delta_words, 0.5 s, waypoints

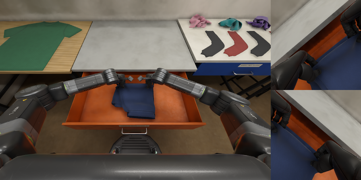R 91 611 407, -6 99 -12, -13 11 99, 3, tips 17 32 124, 22 51 126, 3 49 127, -12 48 122, -27 49 109. L -91 611 406, 6 99 -11, -12 -11 -99, 2, tips 20 -36 124, 21 -55 127, 6 -52 127, -13 -47 122, -28 -49 109. Base. Head 0 54. Camera 695, 0 86 52, 100 0 0

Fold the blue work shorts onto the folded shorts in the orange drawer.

R right 1 down 1 away 1 tipaway 0 close 3t504542479i496474487m503486492r500499500 L away 1 tipaway 0 close 2t501461479i498525488m499514492r500501500 B500500500 E500499
